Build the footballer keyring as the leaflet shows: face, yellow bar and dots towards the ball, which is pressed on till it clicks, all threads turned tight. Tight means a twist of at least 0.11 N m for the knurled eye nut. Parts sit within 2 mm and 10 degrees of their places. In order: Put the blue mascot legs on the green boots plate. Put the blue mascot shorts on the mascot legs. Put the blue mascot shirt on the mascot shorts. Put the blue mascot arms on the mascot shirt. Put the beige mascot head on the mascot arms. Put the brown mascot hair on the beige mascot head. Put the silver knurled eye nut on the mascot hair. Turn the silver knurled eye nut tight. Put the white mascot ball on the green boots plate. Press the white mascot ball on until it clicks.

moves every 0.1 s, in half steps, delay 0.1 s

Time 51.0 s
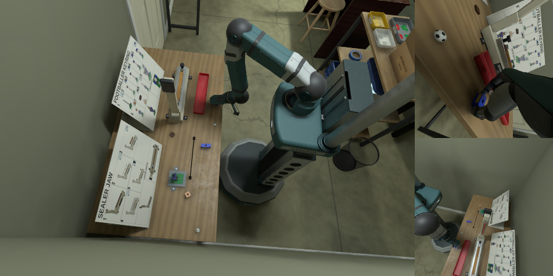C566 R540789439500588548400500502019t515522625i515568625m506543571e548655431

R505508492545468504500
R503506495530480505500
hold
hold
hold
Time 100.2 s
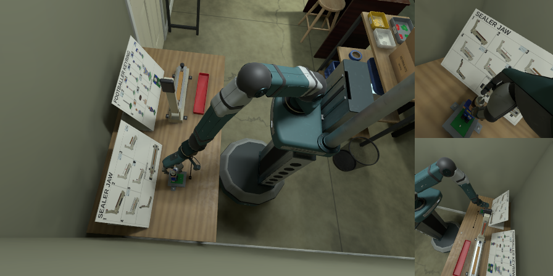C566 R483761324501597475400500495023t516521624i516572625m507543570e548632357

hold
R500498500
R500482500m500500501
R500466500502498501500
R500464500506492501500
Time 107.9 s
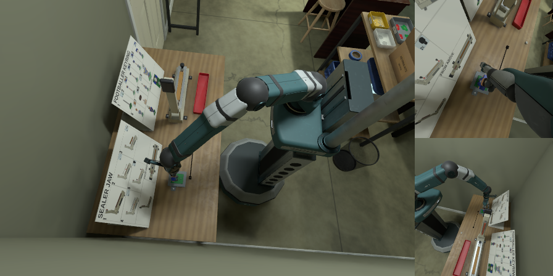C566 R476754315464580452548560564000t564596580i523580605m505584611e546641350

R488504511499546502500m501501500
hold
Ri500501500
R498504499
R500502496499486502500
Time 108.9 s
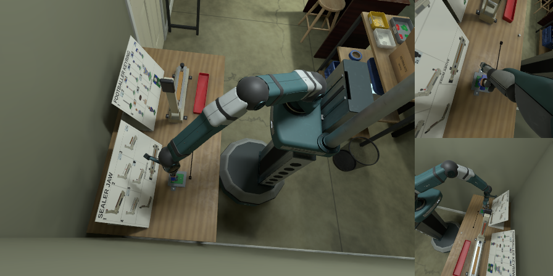C566 R477751314471580447538560570000t564596580i523581605m505585612e548637351

R537490497500384500500
R537498505500384500500i500499500
R534500514500386500500
R531500522500386500500
R525498528500386500500
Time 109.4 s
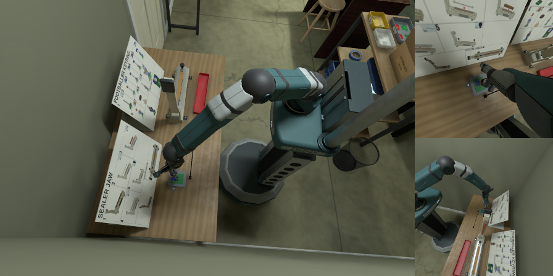C566 R489748314532580449458560568000t564596580i523580605m505584612e550632353

R519498531500388500500
R514500535500388500500
R507500538500386500500
R498500537500386500500
R489500536501386498500
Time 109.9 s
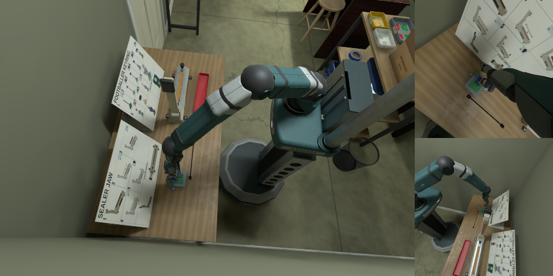C566 R495748326559580508421560489000t564596580i523580605m505584612e549632355

R481500533501386498500
R476500530500386500500
R473500523500384500500
R468500518500384500500
R463500510500384500500
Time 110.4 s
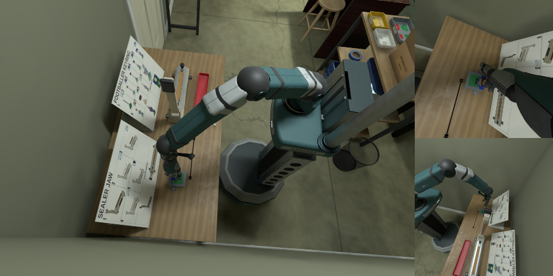C566 R489748334528580553463560429000t564596580i523580605m505584612e547634356

R461500502500382500500
R462500493500380500500
R465500485500380500500
R469500478500380500500
R474500470500380500500
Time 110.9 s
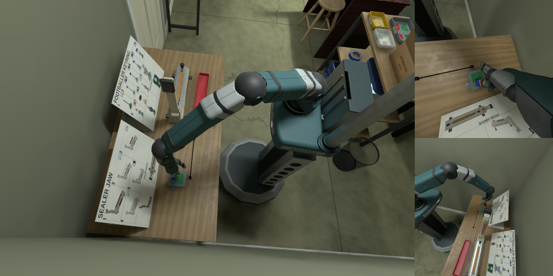C566 R477748334466580550545560434000t564596580i523580605m505584612e546638354

R482500465500380500500
R490504463500380500500
R497512467500396500500
R500522477500428500500
R501528487500460500500
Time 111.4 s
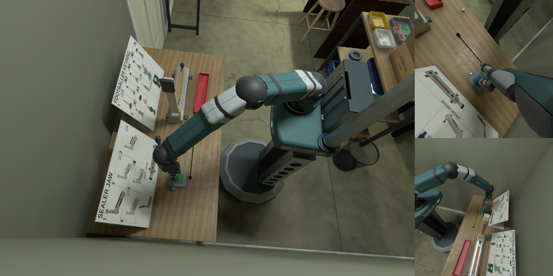C566 R472749323440580495580560508000t564596580i523580605m505584612e546639351

R500528496
R499520509499524502500
R498514525499574502500i500502501m500501500
R502508534500608500500
R509504539500618500500
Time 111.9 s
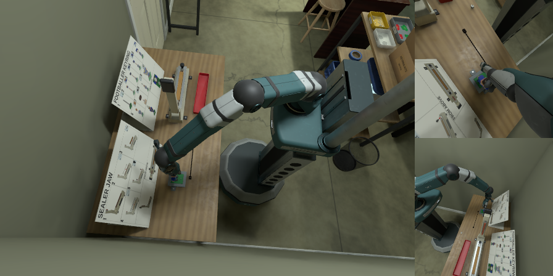C566 R471754324440580498580560503000t564596580i524579605m505583611e545643351

R517504537500620500500i499501500
R525504532500622500500i499501500
R531504526500620500500m500503501
R535504520500620500500
R539504510500620500500i499501500m501504501
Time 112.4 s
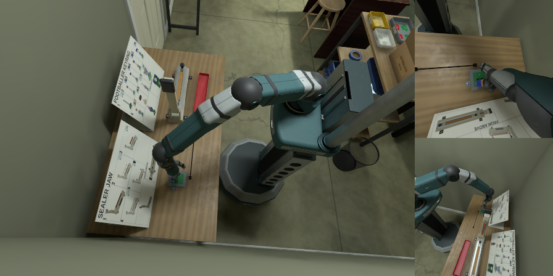C566 R478754334470580552540560431000t564596580i523580605m504582611e544642353

R539504501500620500500
R538504493500618500500
R536504487501616498500m501504501
R532504480501616498500m501505501
R526504474501616498500
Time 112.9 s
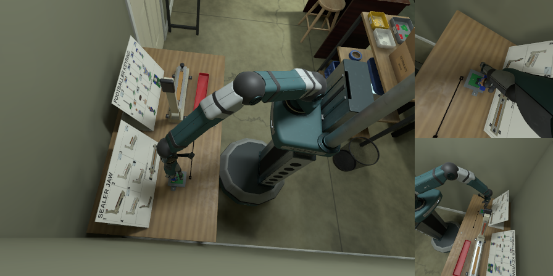C566 R490754334531580551458560432000t564596580i523580605m504583611e545638355

R520504468501616498500
R513504464501614498500
R506504464500614500500m502505501
R499504464501612498500
R492504464501612498500
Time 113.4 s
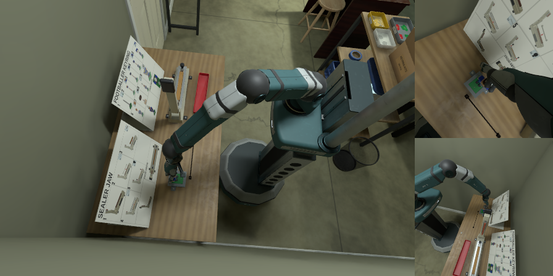C566 R495754324559580498420559502000t564596580i523581605m504584611e547635354

R484504466501614498500
R476506471500614500500m502504502
R470506476500612500500i500500499
R467506484500614500500
R463506491501614498500
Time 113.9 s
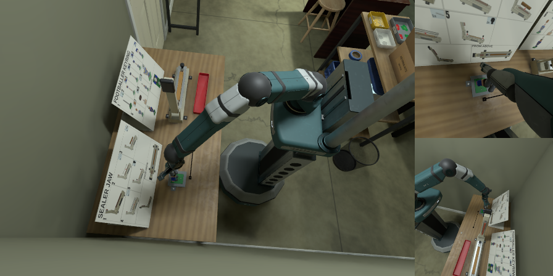C566 R488754313524580445467560573000t564596580i523581605m505584611e548637351

R462506497500616500500i499500500
R464506505500616500500
R464506515500618500500
R467506522499618502500m501504501
R476506520499592502500
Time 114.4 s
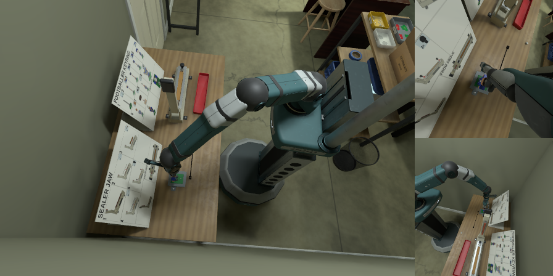C566 R476754315465580452548560565000t564596580i524581604m505584612e546641350

R488506511499548502500i499500501
hold
Rm501504500
Ri498499500
R502502497499486502500
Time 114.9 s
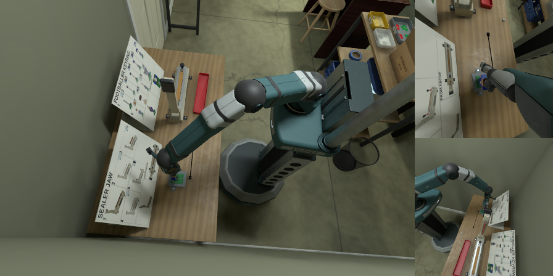C566 R474754317451580465565560547000t564596580i523581605m505584611e546642350

R508498491499464502500
R517486485499434502500
R526468481499406502500
R533464485500392500500i500499500m500501500
R536476492500386500500i501500500m499498500
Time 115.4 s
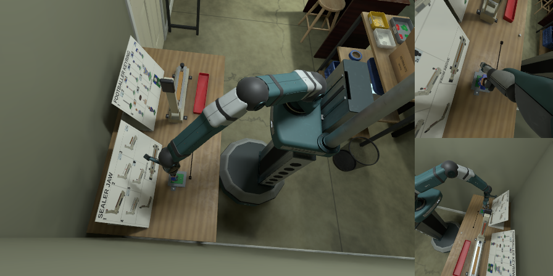C566 R479750313477580444530560574000t564596580i522580605m506588612e549636351

R536490499500384500500m499497500
R536498506500386500500
R535498515500386500500
R532500520500386500500m500499499
R526500526500386500500
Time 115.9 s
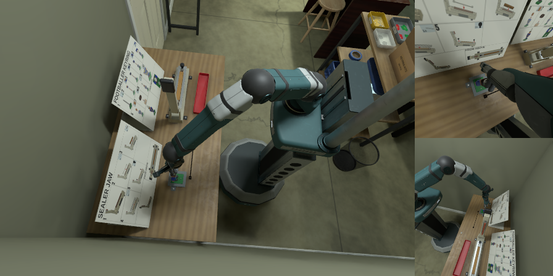C566 R489748314532580449458560568000t564596580i523580605m505585612e550632353

R519500531500388500500
R513500536500386500500
R507500538500386500500
R498500537500388500500
R489500536501386498500
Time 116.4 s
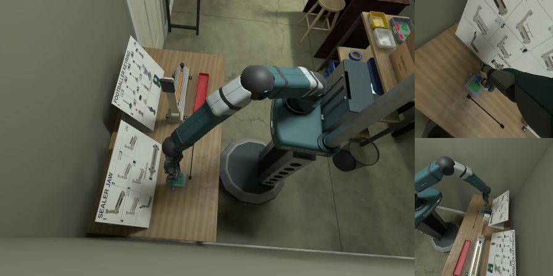C566 R495748325559580508421560489000t564596580i523580605m505584611e549632355

R481500533501386498500
R476500530500386500500
R471500524500384500500
R466500516500382500500
R464500508500382500500
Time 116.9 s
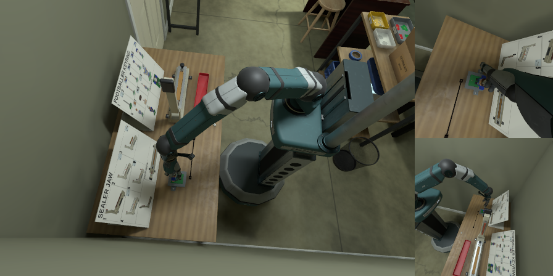C566 R489748334528580553462560430000t564596580i523580605m505584611e547635356

R463500503500382500500
R462498493500382500500
R465500485500380500500
R469500478500380500500
R475500472500380500500
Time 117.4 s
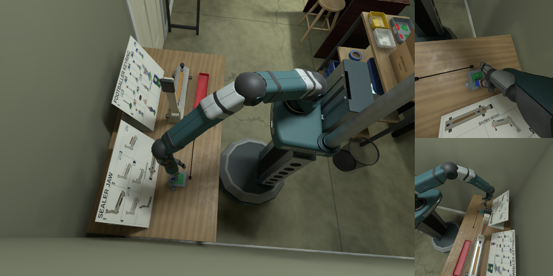C566 R476748333461580546552560440000t564596580i523580605m505584611e546639353

R482500465500380500500
R489504460500378500500
R495512466500396500500
R499522478500430500500
R502528489500462500500
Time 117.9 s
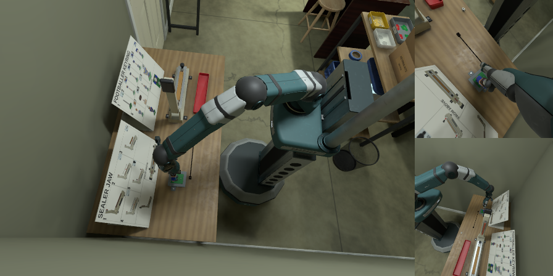C566 R471750322441580491579560513000t564596580i523580605m505584611e546640351

R503528495499484502500
R500522507499522502500
R498518525500574500500m500501501
R502510534500608500500i500503500
R510504537499620502500
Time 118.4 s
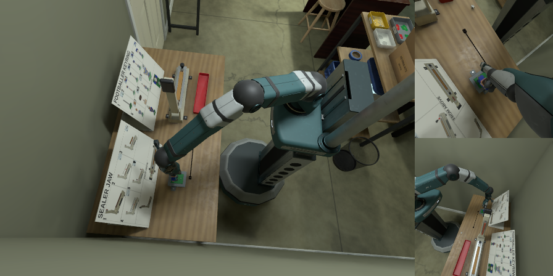C566 R472754325441580504580560495000t564596580i523579605m504583610e545643351

R515504536499622502500i500503500
R523504531500622500500
R529504525500620500500m501503502
R535504520500620500500
R538504512500620500500m501504502
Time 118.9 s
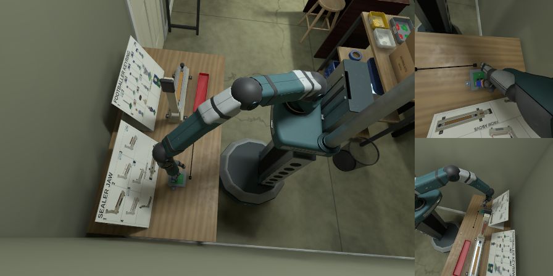C566 R478754334470580552540560431000t564596580i523581605m504582611e544643353

R538506503500620500500
R539506494500618500500m501504501
R537504486501618498500i499500500
R532504480501616498500
R527506472501616498500m501504501
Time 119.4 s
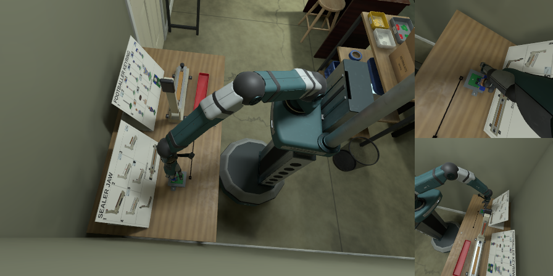C566 R489754334531580551458560432000t564596580i523581605m504583611e545639355

R522504469501614498500
R515504465501614498500
R506506464501614498500i499500500m502505501
R500506462501614498500
R492506464501612498500
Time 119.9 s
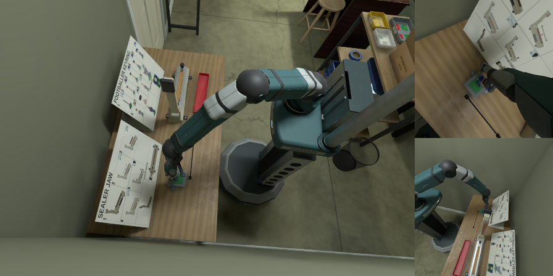C566 R495754323559580492420559510000t564596580i523581605m504583611e547635354

R484506466501612498500
R477506469501614498500
R473506476501614498500i499499500
R468506483500614500500m502504500
R464506489500614500500
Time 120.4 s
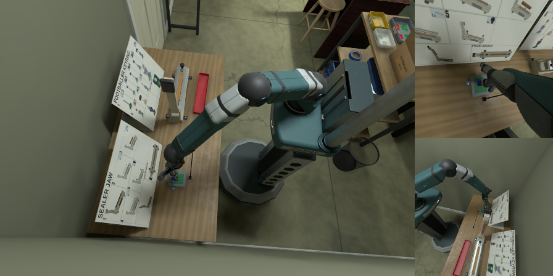C566 R489754314530580448460560569000t564596580i523581605m505584611e548636352

R462506497500616500500
R462506504500616500500
R464506513500618500500m502504501
R467506522499618502500
R476506520499592502500
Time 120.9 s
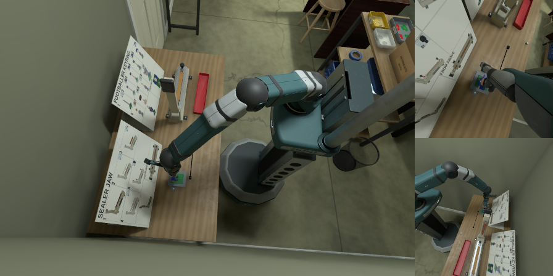C566 R476754315465580452548560565000t564596580i523581605m505584611e546641350

R488506511499548502500
Rm502504502
hold
Rm502503502
R502504497499488502500
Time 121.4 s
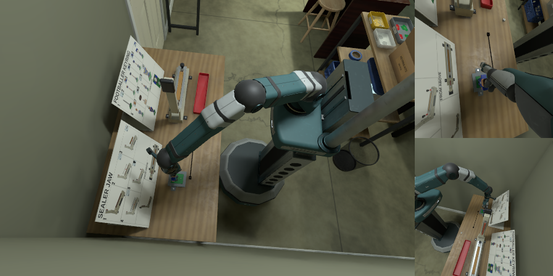C566 R474754317452580465565560547000t564596580i523581605m505584611e546642350

R505500492499464502500
R514486485499434502500
R525468483499406502500
R534464484499390502500m500501500
R537476490499386502500m499499499
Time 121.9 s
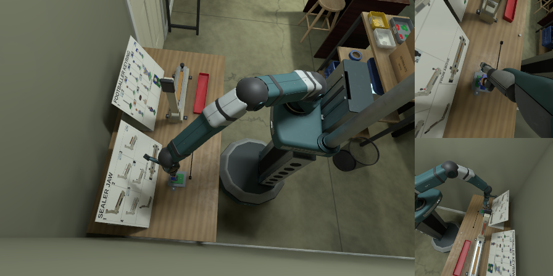C566 R477752314472580447538560570000t564596580i522580605m507587613e548638350

R537490497500384500500i501500500m498498499
R536498506500384500500m499498499
R534500514500386500500m499498499
R531500522500386500500
R526500526500386500500
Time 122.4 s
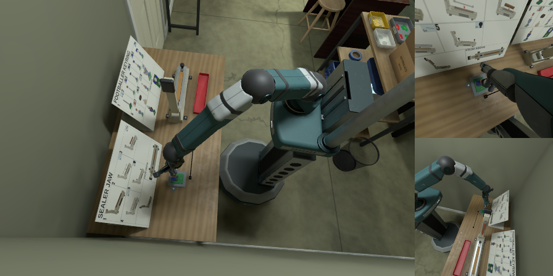C566 R489748314532580449458560568000t564596580i523580605m505585611e550632352

R519498531500388500500
R513498536500388500500
R507500538500386500500
R498500537501386498500
R489500536501386498500
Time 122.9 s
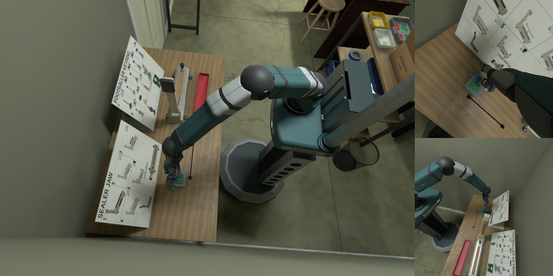C566 R495748324560580502420560497000t564596580i523580605m505584611e549632355

R481500533500386500500
R478500531500386500500
R471500524500384500500
R466500516500384500500
R464500508500382500500
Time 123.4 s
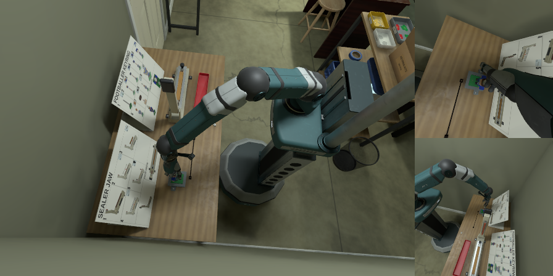C566 R488748335522580556470560426000t564596580i523580605m505584611e546636355

R463500503500382500500
R462500493500380500500
R465500485500380500500
R469500478500380500500
R473500471500380500500
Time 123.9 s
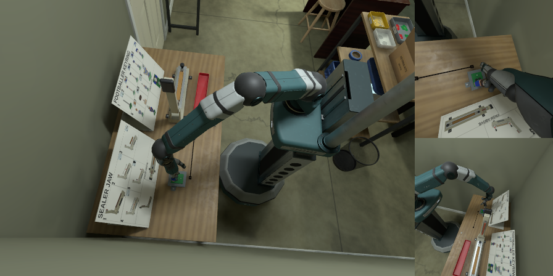C566 R477748334466580550545560434000t564596580i523580605m505584611e546639354

R482502465500380500500
R491504461500380500500
R497512467500396500500
R499520478500428500500
R500528488500462500500
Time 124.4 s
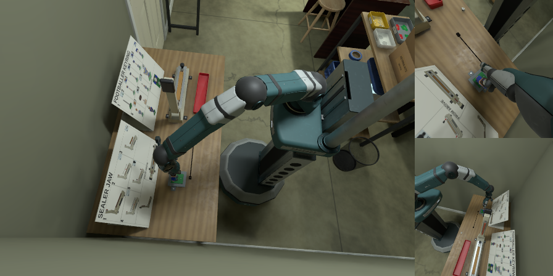C566 R472749323440580494580560508000t564596580i523580605m505584611e546640351

R501528494500486500500
R500522507500522500500
R500516523499572502500
R502508534499608502500i499502500
R509504539499620502500m501502501
